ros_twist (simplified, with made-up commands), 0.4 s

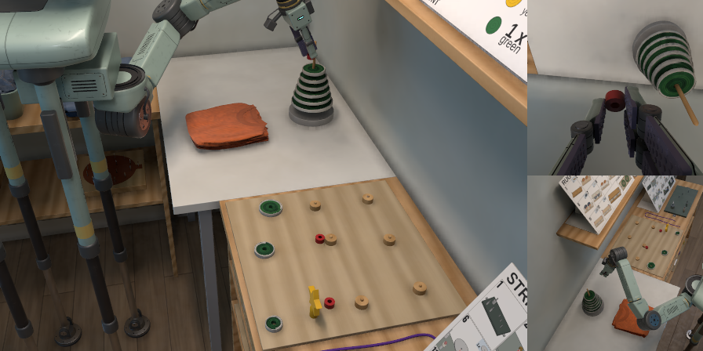R 720 170 1089, 39 9 -91, -22 98 0, 19. Base. Camera 450 -1233 1728, 8 80 -60, 99 -10 0

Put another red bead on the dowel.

twist: {linear: {x: 0.054, y: 0.213, z: 0.008}, angular: {x: 0.01, y: 0.01, z: -0.01}}
gripper: {position: 0.010}
cmd_vel: {linear: {x: 0.000, y: 0.000}, angular: {z: 0.000}}
